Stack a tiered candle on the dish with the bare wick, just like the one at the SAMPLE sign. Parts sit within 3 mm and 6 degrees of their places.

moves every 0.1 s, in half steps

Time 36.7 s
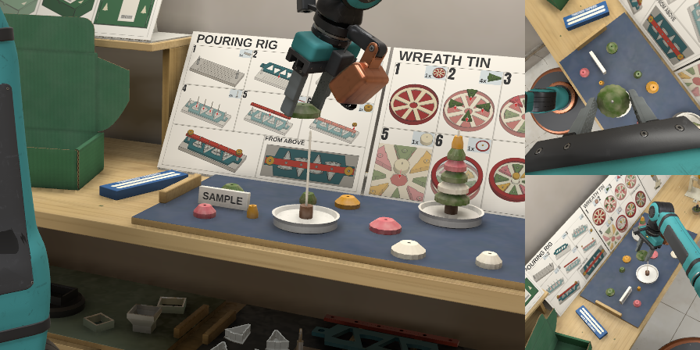C515 R520563588472592528571500571057

R522518452
R512514475
hold
hold
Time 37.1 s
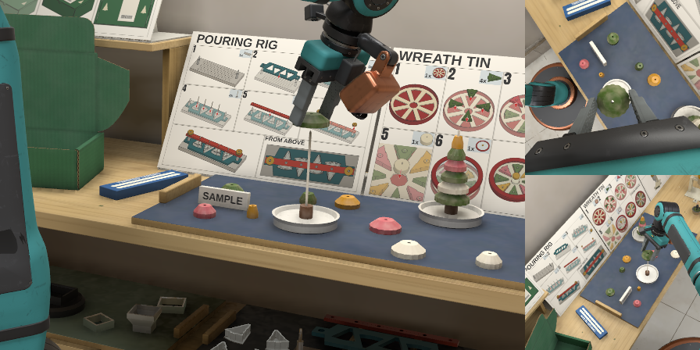C515 R522566584472592527570500571057

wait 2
R497504498
R497508498
R497512498
R498514499
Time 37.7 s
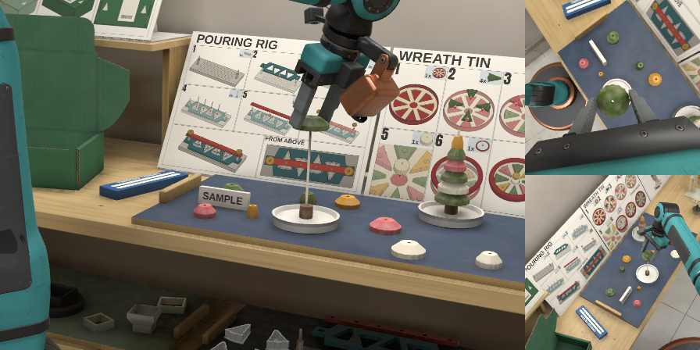C515 R522567583472592527570500571057

R498516499
R498520499
R498530499
R498544499
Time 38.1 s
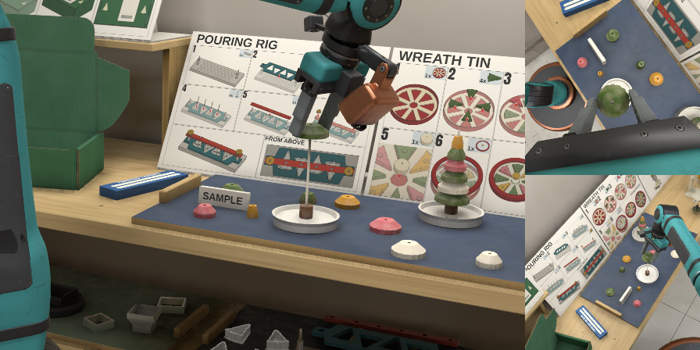C515 R522571583472592527570500571057

R497566498
R498584499
R497596498
R498594499
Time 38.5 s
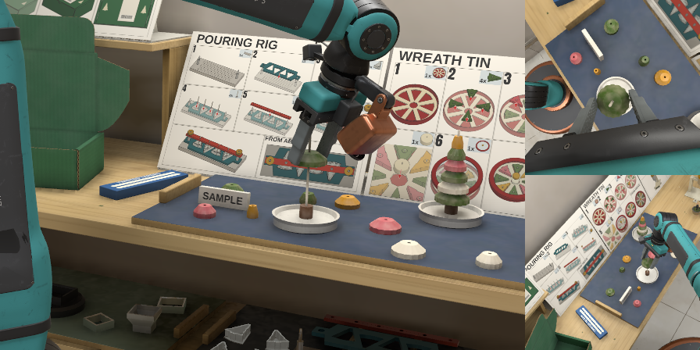C515 R522581583472592527570500572057

R498584499
R498568499
R497552498
R497534498500500500510
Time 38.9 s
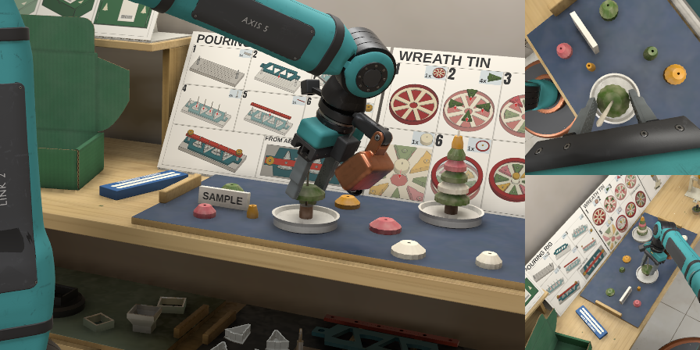C515 R522595583472592527570500571057

R497520498
R498508499
hold
hold
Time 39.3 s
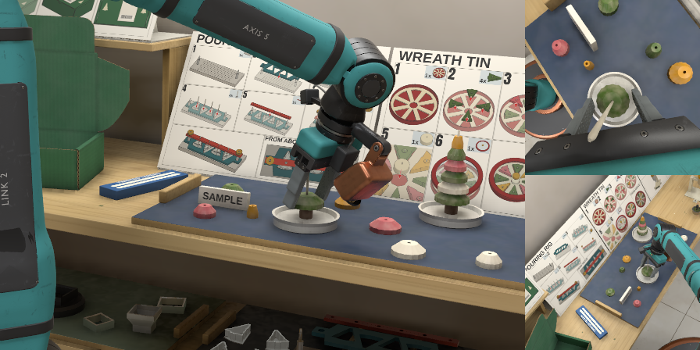C515 R522598583472592527570500571067

hold
R498478499
R498456499
R498430499
R498416499
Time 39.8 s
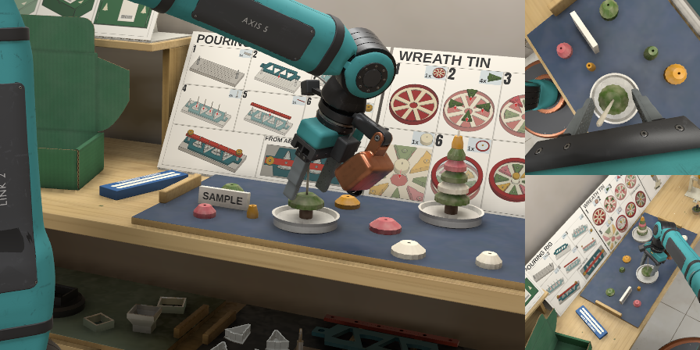C515 R522593583472592527570500571067

R502418494
R511432488
R529456471501498498500
R551480452500494500500
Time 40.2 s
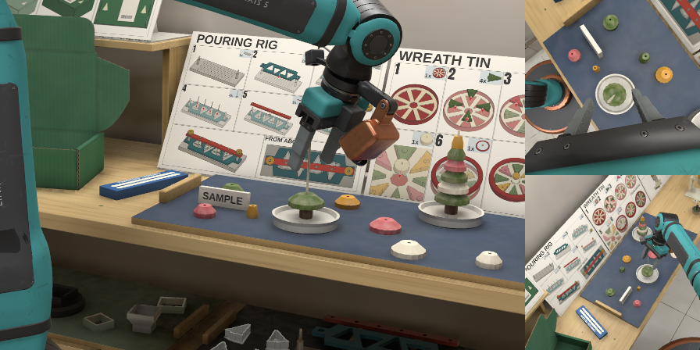C515 R523583582472592527570500571067

R573502434500490500500
R588520419500484500500
R595534412500482500500
R596542410500482500500
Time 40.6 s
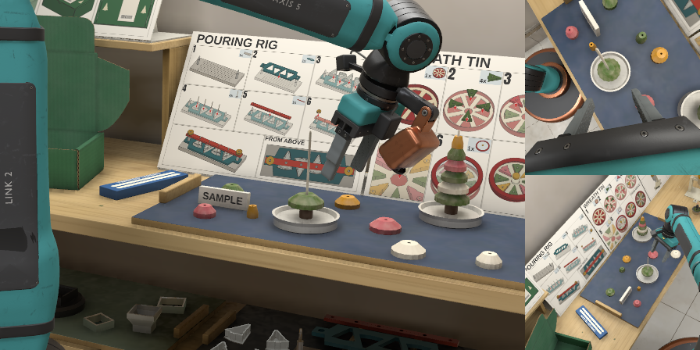C515 R537584570470592526565500576067

R595548412500482500500
R590550416498482499500
R578548427498486499500
R562542440498490499500
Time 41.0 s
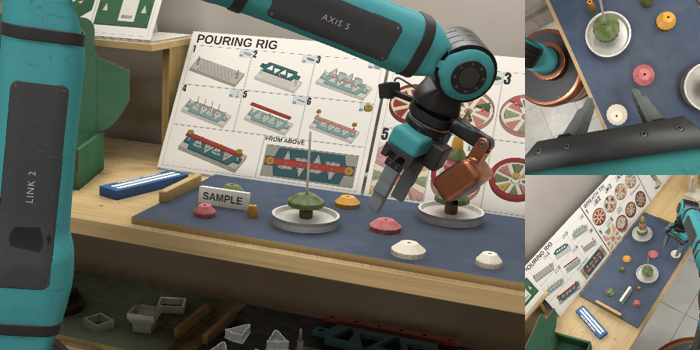C515 R550591559468592523558500582067

R542534459
R525526473
R512516486
R504508493
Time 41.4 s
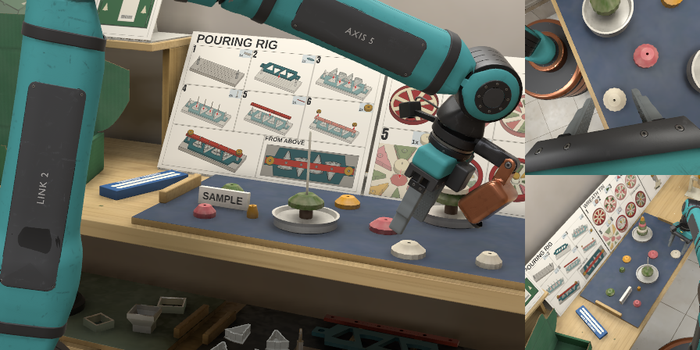C515 R558596552467592522555500583067

hold
hold
hold
R498512499
R498528499
